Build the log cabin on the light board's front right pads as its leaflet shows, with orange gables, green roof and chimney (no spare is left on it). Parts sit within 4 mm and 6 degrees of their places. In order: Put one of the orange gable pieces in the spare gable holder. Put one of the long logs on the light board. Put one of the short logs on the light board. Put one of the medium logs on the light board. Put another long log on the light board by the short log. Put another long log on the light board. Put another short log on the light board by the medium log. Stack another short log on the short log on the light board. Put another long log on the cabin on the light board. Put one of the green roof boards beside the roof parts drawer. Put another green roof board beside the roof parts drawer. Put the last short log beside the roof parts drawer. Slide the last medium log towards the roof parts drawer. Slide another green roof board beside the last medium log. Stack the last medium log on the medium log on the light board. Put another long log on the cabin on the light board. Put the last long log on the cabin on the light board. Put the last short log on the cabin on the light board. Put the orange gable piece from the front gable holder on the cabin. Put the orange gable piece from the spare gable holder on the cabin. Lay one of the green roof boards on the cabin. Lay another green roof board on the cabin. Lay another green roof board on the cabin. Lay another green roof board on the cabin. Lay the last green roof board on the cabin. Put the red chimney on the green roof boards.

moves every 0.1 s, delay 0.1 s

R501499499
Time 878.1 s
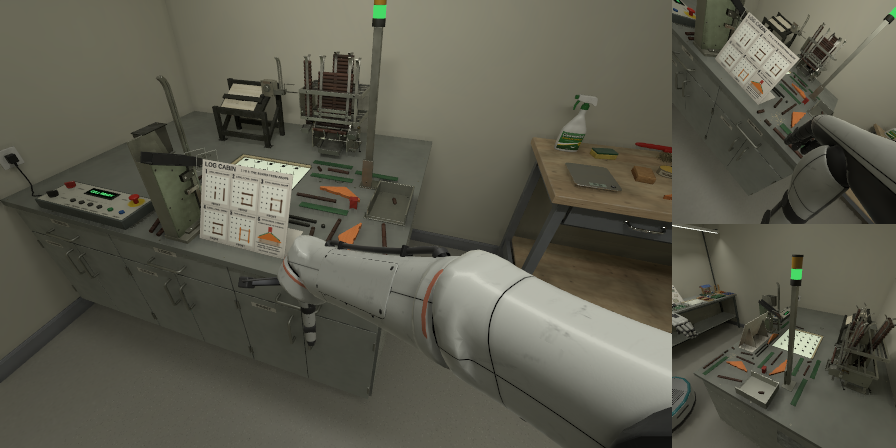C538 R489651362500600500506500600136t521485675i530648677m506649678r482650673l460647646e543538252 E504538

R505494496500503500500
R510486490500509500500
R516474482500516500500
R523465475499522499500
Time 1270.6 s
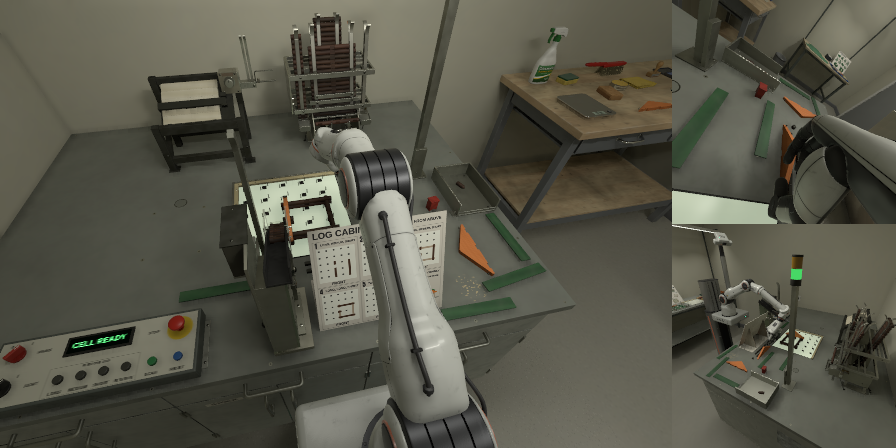C547 R528690430496600496598503482014t524542654i525592657m509562605r486557594l469555584e516583341 E488547

R524506486504535493500
R524506487505535493500
R523506487505536494500
R523507488504535494500
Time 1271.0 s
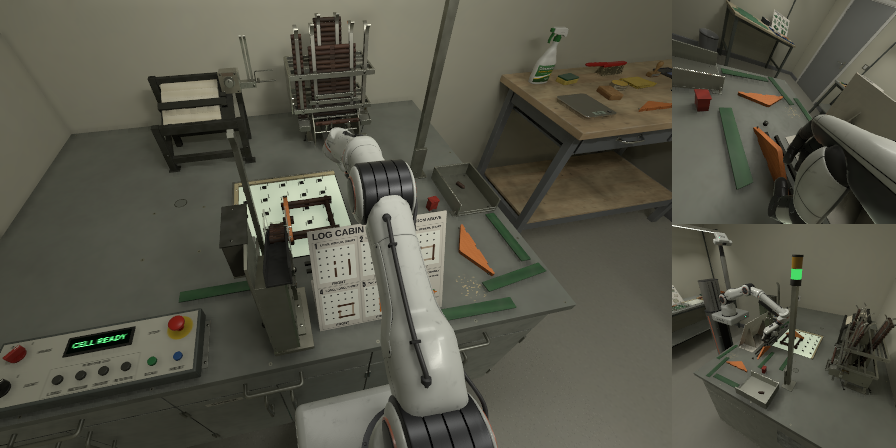C547 R538692425506600505576498434014t524542654i525592657m509562605r486557594l469555584e520591345 E488547

R523509489504534494500
R521510491504530495500
R516508493503522497500
R510505495502513498500
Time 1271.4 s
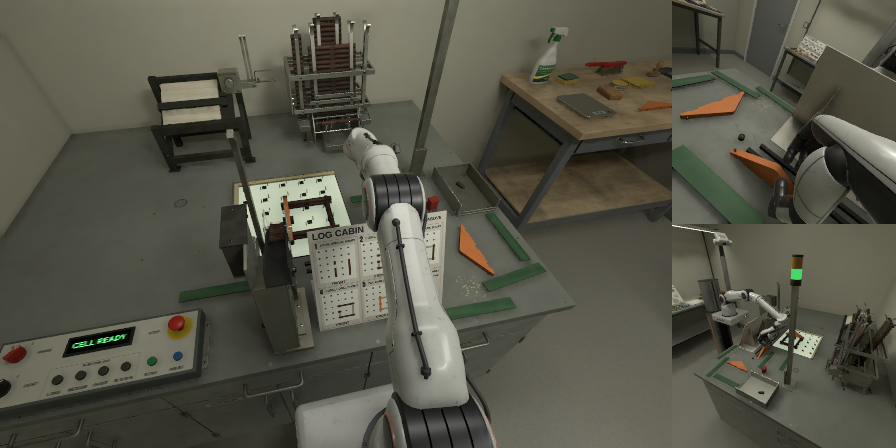C547 R549695421518598506534500406014t524542654i525592657m509562605r486557594l469555584e527601349 E488547

R504502497501506499500
hold
R500499499
hold
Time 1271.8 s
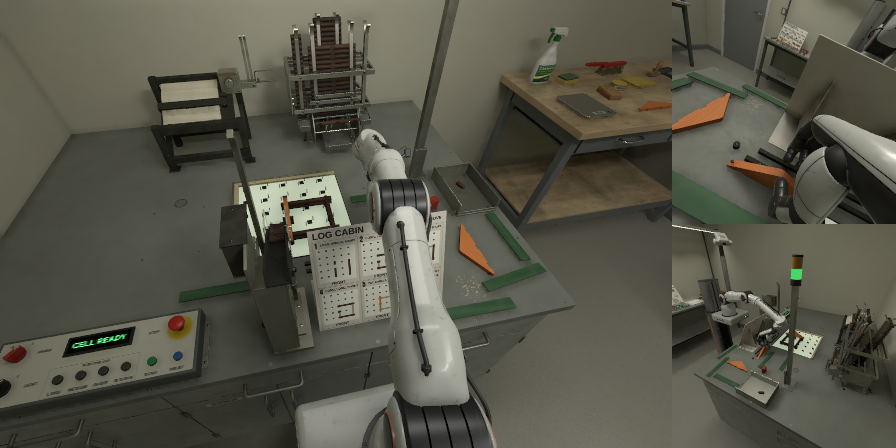C547 R551697420520598505522501402014t524542654i525592657m509562605r486557594l469555584e530603350 E488547

hold
hold
R499499499
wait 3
R501506498
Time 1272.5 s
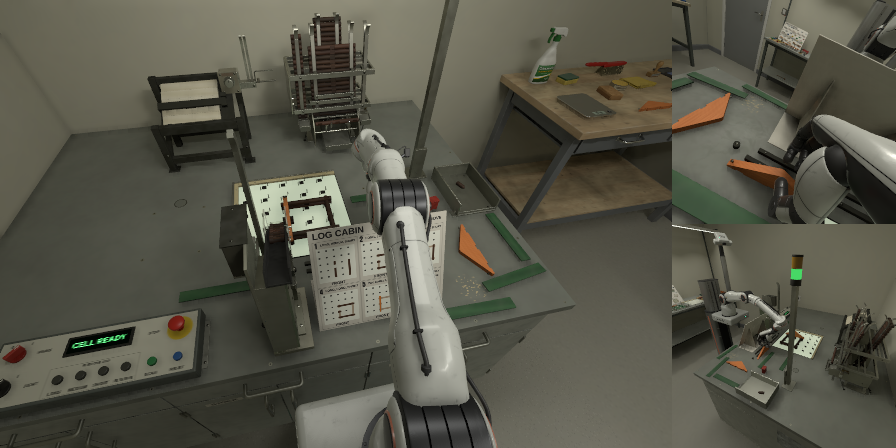C547 R551697420520598505522501402014t524542654i525592657m509562605r486557594l469555584e529603350 E488547

R501513497
R501515497500499500500
R500512499
R500508499500500500500
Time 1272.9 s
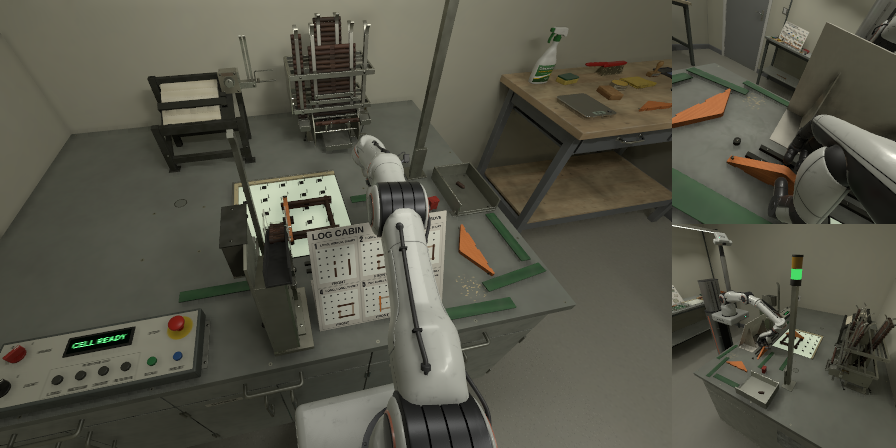C547 R551702420521598505522500403014t524542654i525592657m509562605r486557594l469555584e529605350 E488547

R500505499
R501502499
hold
R500499499
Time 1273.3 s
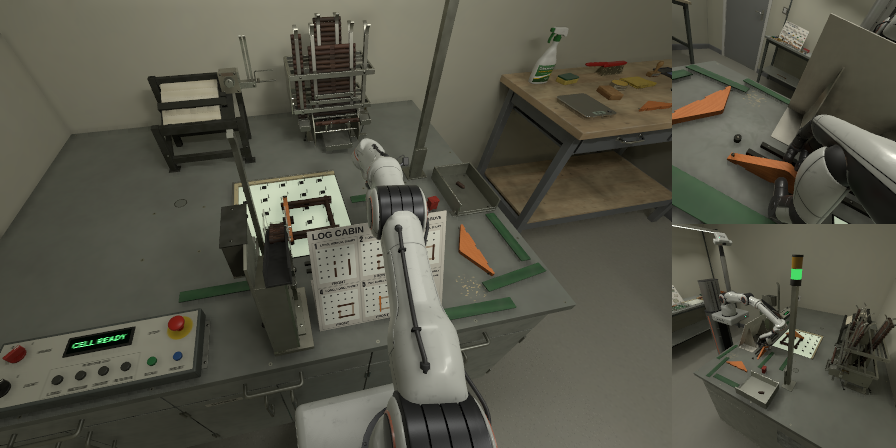C547 R551705420521598505522500402014t524542654i525592657m509562605r486557594l469555584e529608351 E488547

hold
Rt500502500i500496499
Rt500505500i500494499
hold
Ri501495500
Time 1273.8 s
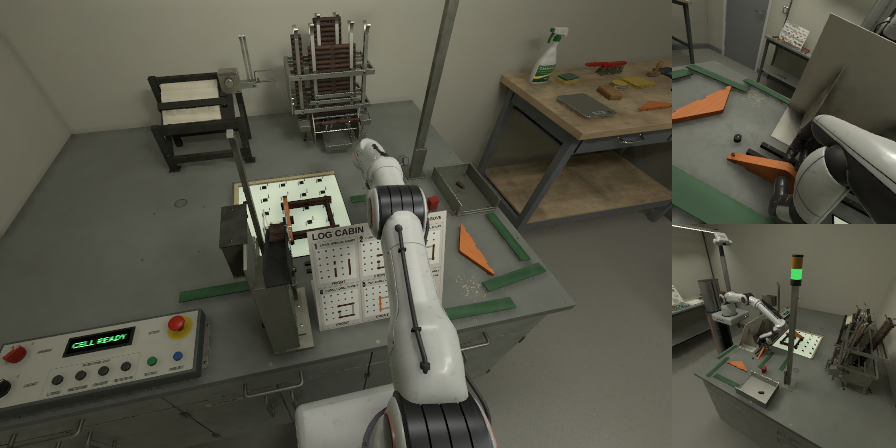C547 R551704420521598505522500402009t524545654i525588656m509562605r486557594l469555584e529608351 E488547

Rt500502500i501495500
hold
Rt500503500i500495500
Rt500503500i500495500
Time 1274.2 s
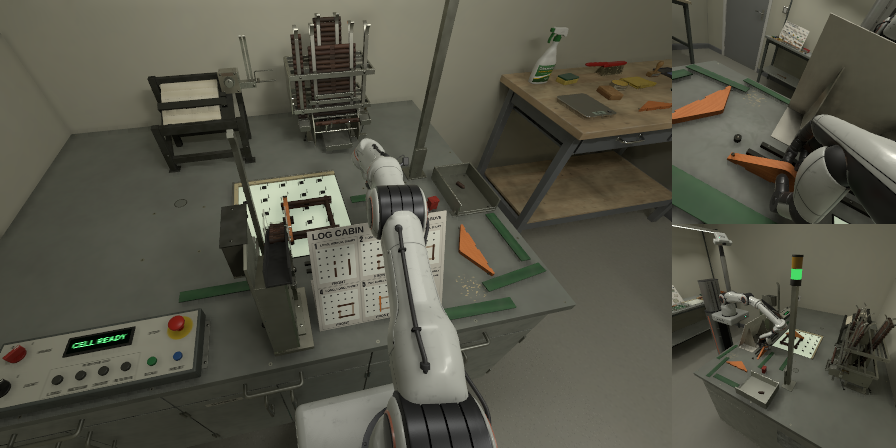C547 R551704420521598505522500402003t524548654i526583657m509562605r486557594l469555584e529608351 E488547

Rt500499500i500499500
Rt500502499i500498498m500500499r500500498l501500499
Rt501505497i501495496m500500495r500500496l501501496
Rt501507497i501494497r500500496
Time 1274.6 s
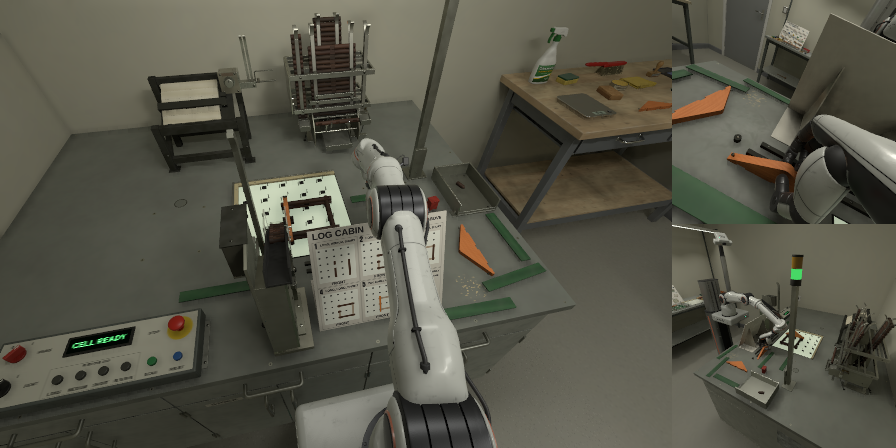C547 R551704420521598505522500402002t524548655i526581656m509562604r486557593l470555584e529608351 E488547

R500498499m500500495r500500496l501501496
R500490499t501507498i501493498m500500496r500500496l501501496
R499481499500499500500i501493497m500500496r500500496
R494478502500494500500m500500496r500501496l500501497
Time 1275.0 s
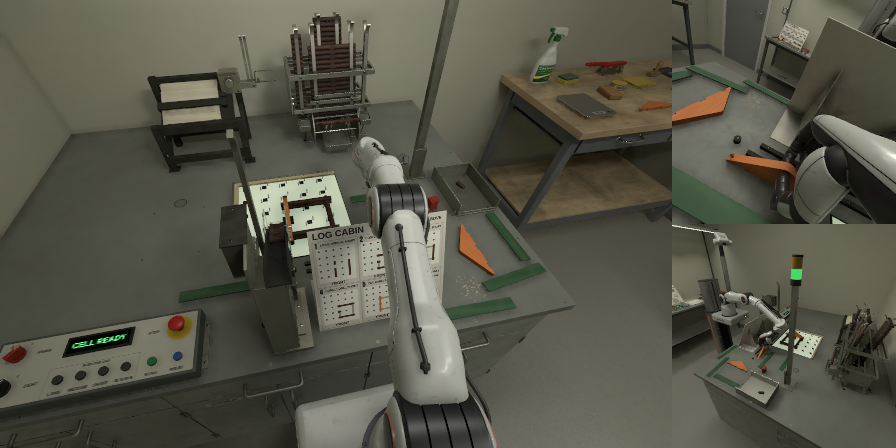C547 R551701420520598505523500403001t525549654i526580656m509562597r486557587l470557578e529605350 E488547

R486482506500487500500t500508497m500500496r500501496l500501497
R474487511501478500500m500500496r500501496l500501497
R465489516501471501500m500500496r499501496l500501497
R459489518501467501500t501507497m500501496l500501497
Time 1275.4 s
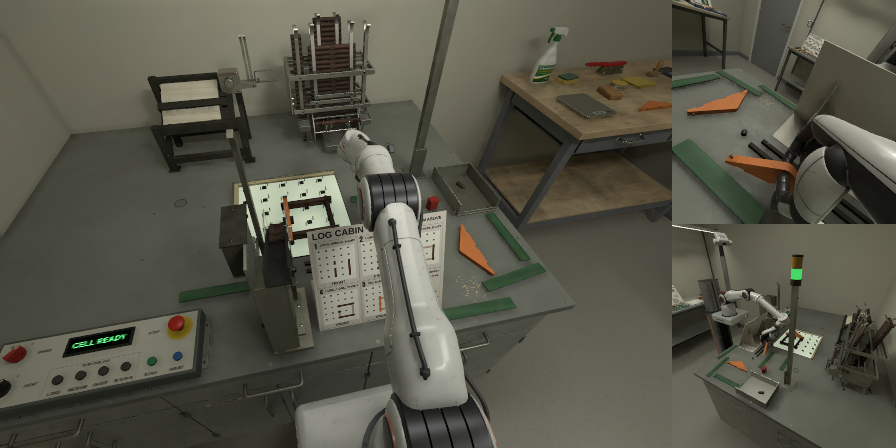C547 R541695426517598512552502414001t524549654i526580657m509562592r486558582l470558574e521597347 E488547

R457487520501465500500r499502498l500501498
R457486521501464500500
R457487521500464500500
R457488521501464500500m500501499r500502499
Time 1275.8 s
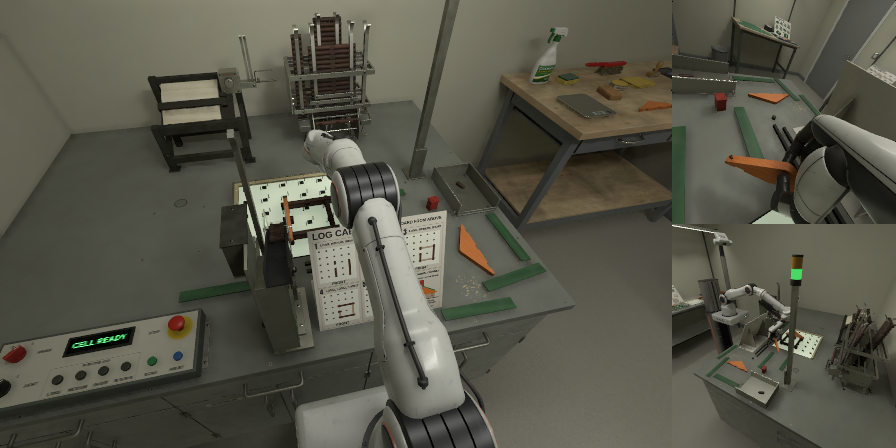C547 R524690434509598518585502447001t524549654i526580657m509563590r486560580l469559572e513590343 E488547

R457489521501465500500
R457491521501466500500
R459495520502468500500
R469500516502475500500
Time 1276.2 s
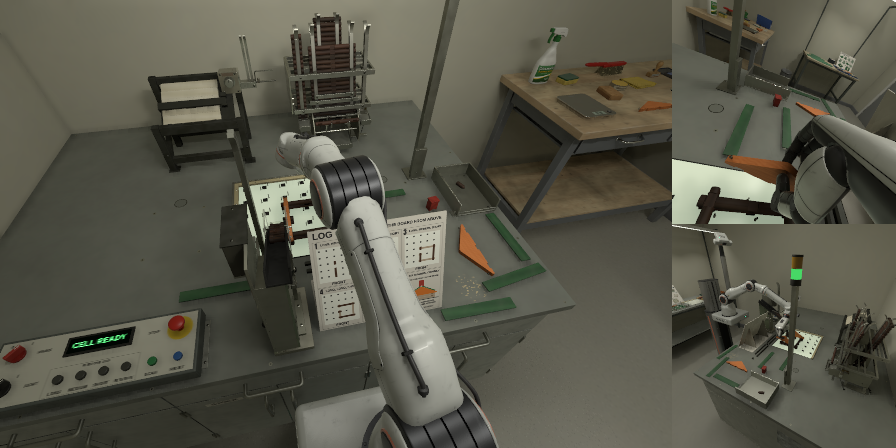C547 R504687444500598520600501497002t524549654i526580657m509564589r486561580l469559572e505584338 E488547

R479502511502482500500
R490502505501490500500
hold
R501499499501500501500
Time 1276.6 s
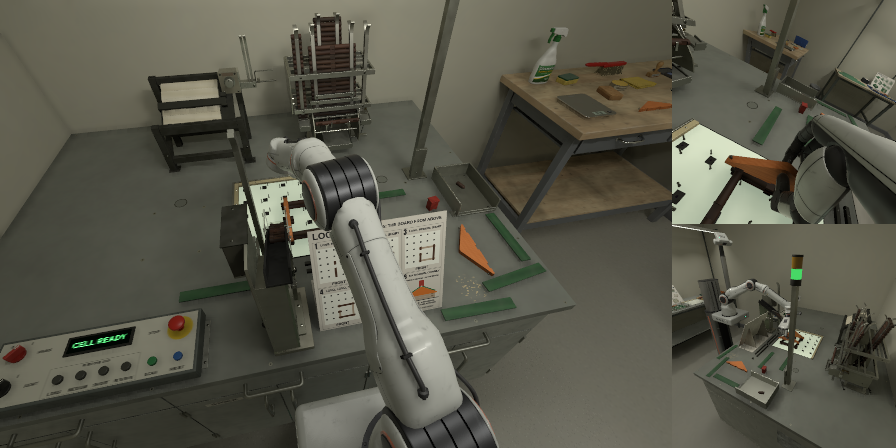C547 R496687448496598520598500520002t524549654i526580657m509564589r486561580l469559572e503583336 E488547

hold
R501500500
R502504500501503499500
R502509500502505497500
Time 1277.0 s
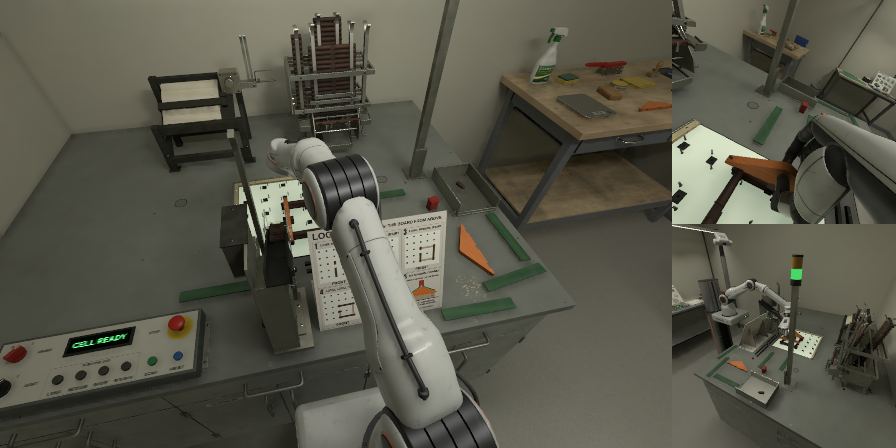C547 R496688448497598521598499518002t524549654i526580657m509564589r486561580l469559572e502583337 E488547

R501513500502503497500
R501513499
R501510499
R501506499
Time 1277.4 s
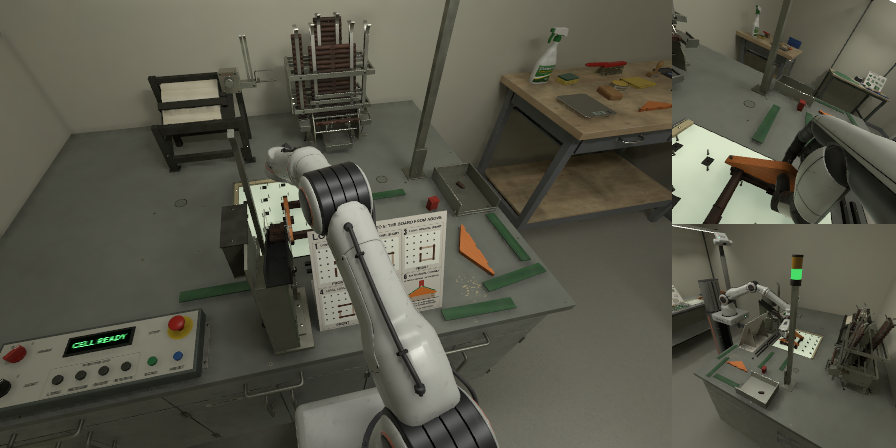C547 R496693448500597523599496515002t524549654i526580657m509564589r486561580l469559572e501587338 E488547

R501503499
hold
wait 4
R502498500
hold
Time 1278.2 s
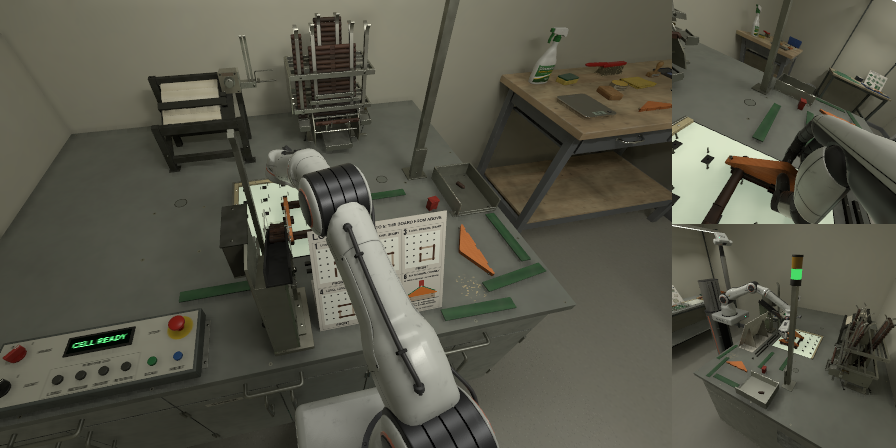C547 R496695448500597523599496515002t524549654i526580657m509564589r486561580l469559572e501588338 E488547

hold
hold
R500498499499500500500
hold
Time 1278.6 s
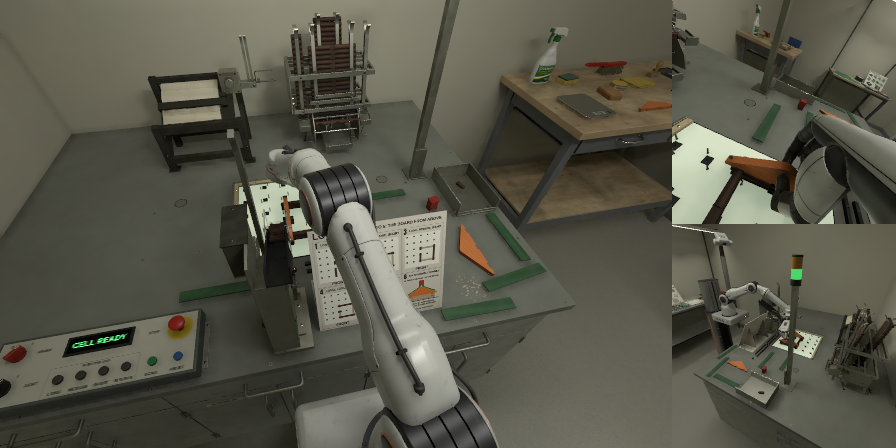C547 R496695448500597523599496516002t524549654i526580657m509564589r486561580l469559572e501588338 E488547

R501498498499501501500
hold
hold
hold
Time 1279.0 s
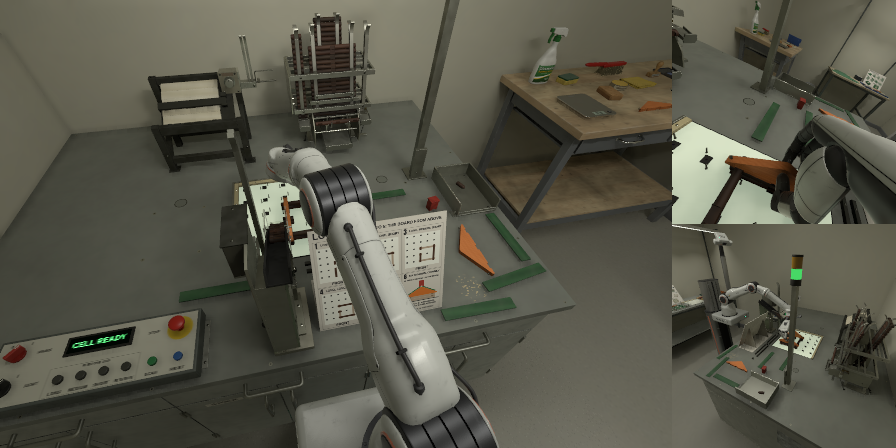C547 R496694448499598522599497515002t524549654i526580657m509564589r486561580l469559572e501588339 E488547

hold
R500499500
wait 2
R501499499
R501500499
R501500499
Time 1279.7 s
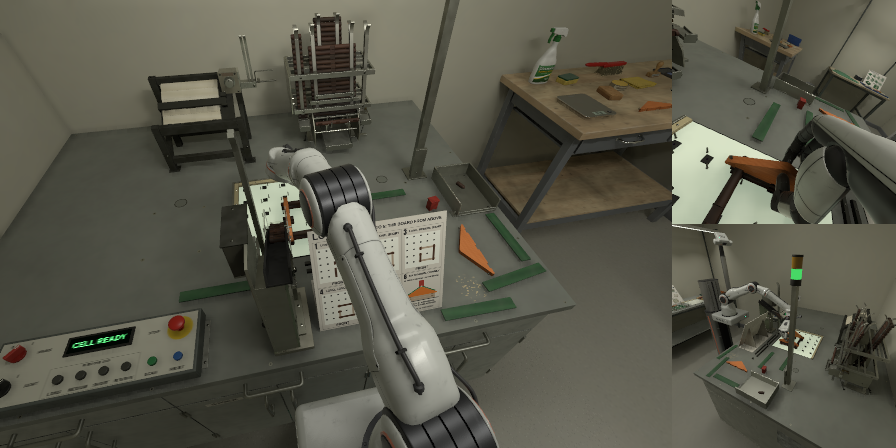C547 R496695448499598521599497515002t524549654i526580657m509564589r486561580l469559572e501589339 E488547

hold
hold
Rt501505498i501494497
R501499499t500502499i500498499
Rt500499500i500501500
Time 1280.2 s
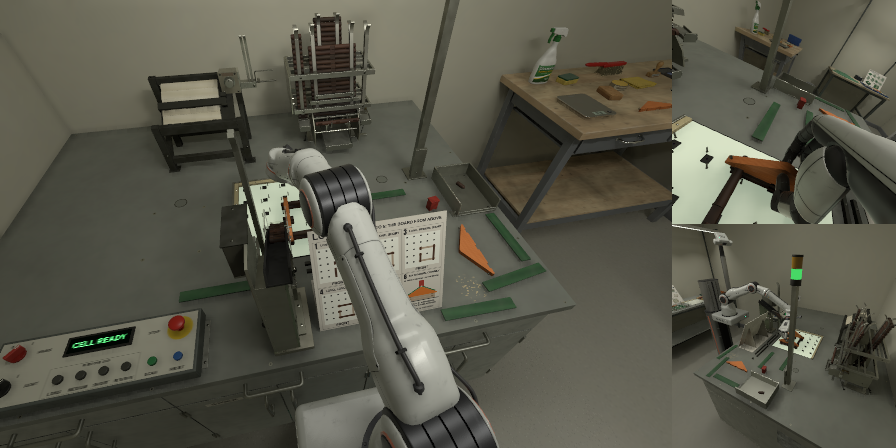C547 R496695448499598521599497515002t524549654i526580657m509564589r486561580l469559572e501589339 E488547

Rt500499500
Rt500498500i500502500
Rt500498500i500502500
Rt500494500i499508500m500499503r500499502l500499502
Rt500493500i499509499m500499508r500500505
Rt501496500m500499508r500497508l501497507
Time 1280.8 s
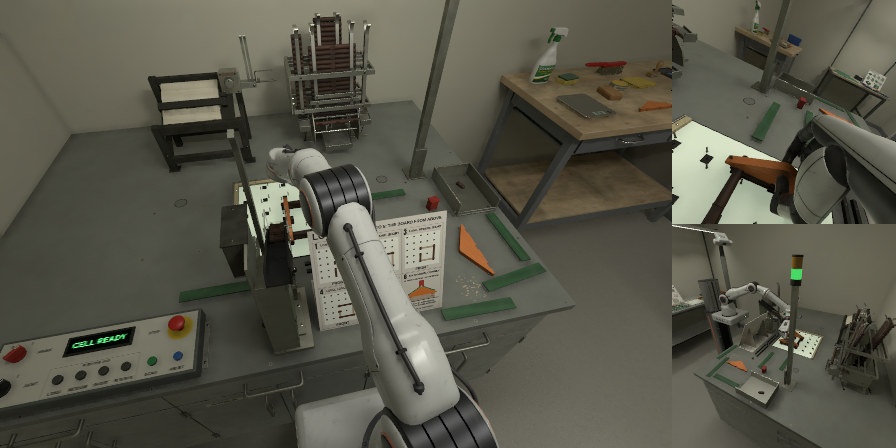C547 R496695448499598522599497515010t524544654i525587657m509564590r486561581l469559573e501589339 E488547

Rm500500509r500498505l501498505
Rm499500508r500499503l502497505
Rm499499507r500500503l501499506
Rm500500503r500501504
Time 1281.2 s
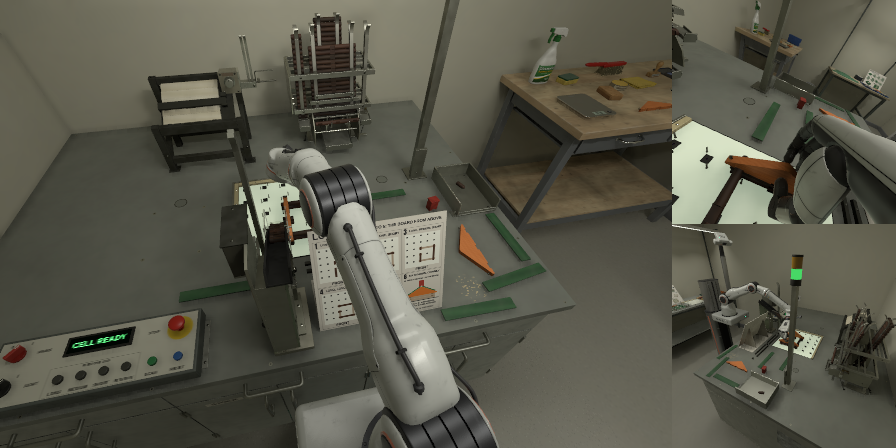C547 R496695448499598522599497515015t525541654i525592656m509563600r486558587l469556579e501589339 E488547

Rm500500502r500500503
R501497499m500500502r500500503
R501489499r500499502l500500501
R502480499
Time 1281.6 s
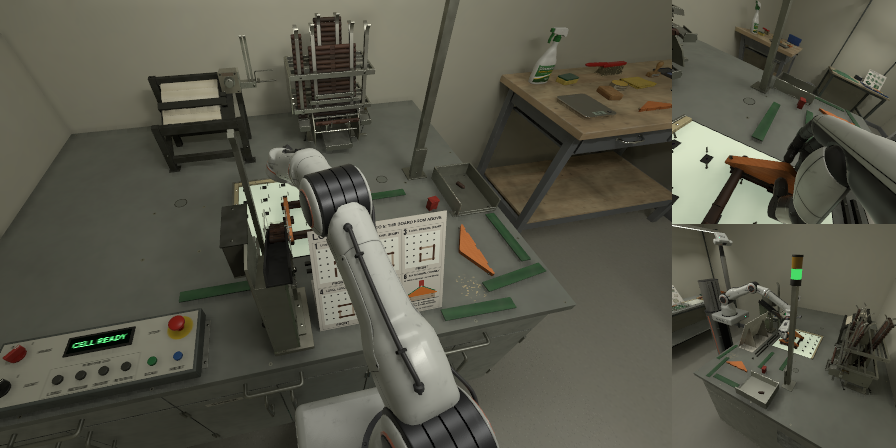C547 R496694448499598521599497515014t525541654i525592656m509562605r486559592l470555584e501588338 E488547

R509477499r500499501
R520480498498500500500r500499501
R538484496496500501500
R553489494495501502500
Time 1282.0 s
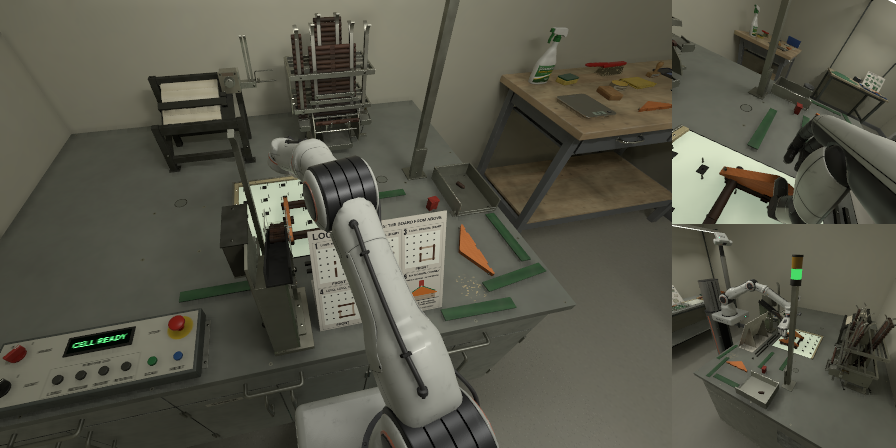C547 R500686448499598521599497515014t525541654i525592656m509562605r486558593l470555585e504583337 E488547

R565496494494501501500
R567503494494501500500
R568509494495501500500
R568512494496500499500
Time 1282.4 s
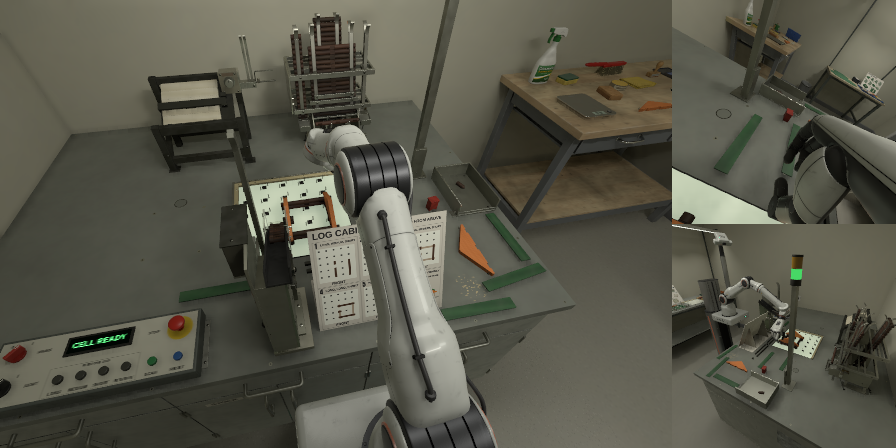C547 R526685445498599512599500514014t525541654i525592656m509562605r486557594l470555585e516576337 E488547

R568513493496500499500
R567511492497500499500
R567509491497500500500
R567509490497500500500
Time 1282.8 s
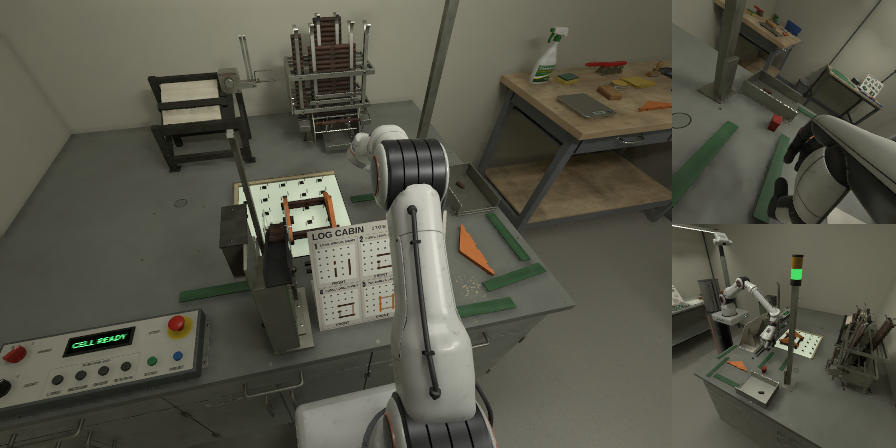C547 R556690442498600506599501514014t525541654i525592656m509562605r486557594l470555585e529576338 E488547

R567510490498499499500
R568510490499499499500
R567510490499499499500
R567510490499499499500
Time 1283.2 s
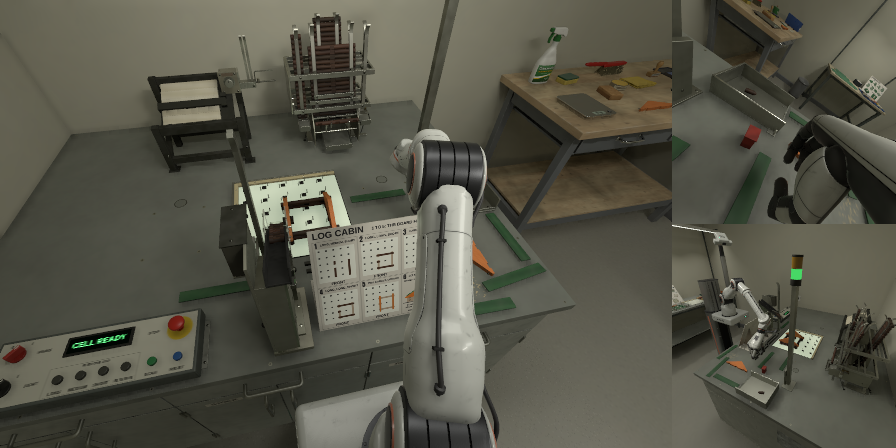C547 R589696438497600501599503516014t525541654i525592656m509562605r486557594l470555585e547578339 E488547

R566510489499499499500
R566509488500499498500
R567509487501499498500
R566509488501499498500
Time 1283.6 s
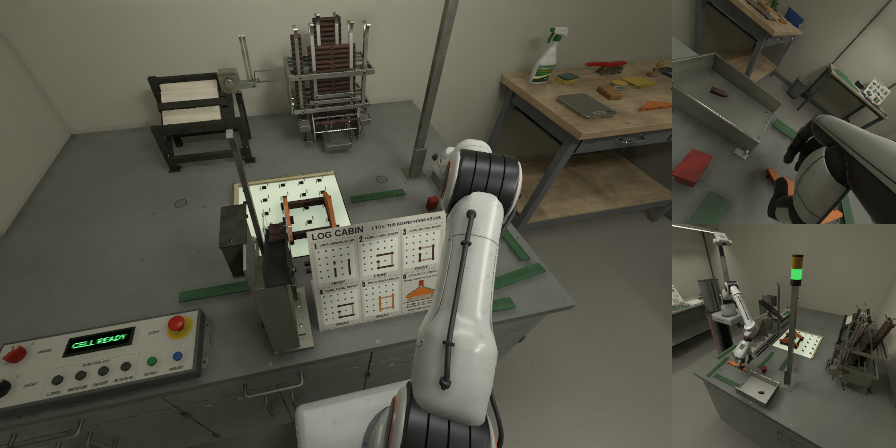C547 R615700433497600499598503518014t525541654i525592656m509562605r486557594l470555585e557582338 E488547

R563509488501499498500
R557508488502498498500
R545505490
R530503494
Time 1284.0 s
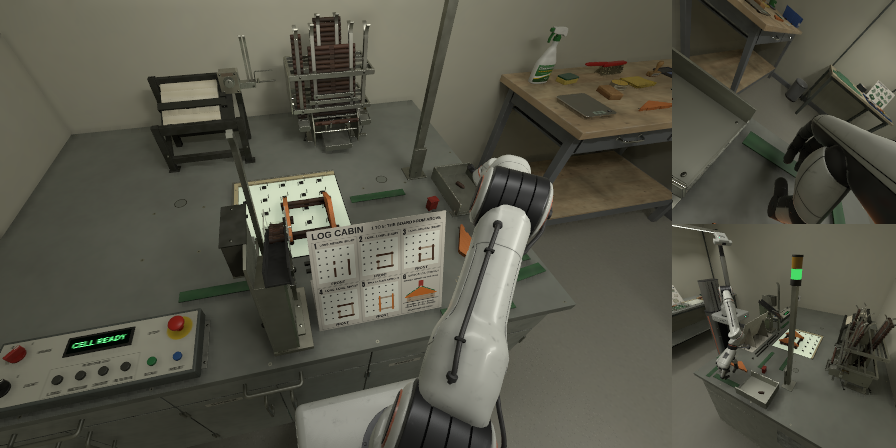C547 R645705427498600500598502520014t525542654i525592656m509562605r486557594l470555585e572591336 E488547

R514500498501500498500
R503499499
hold
hold
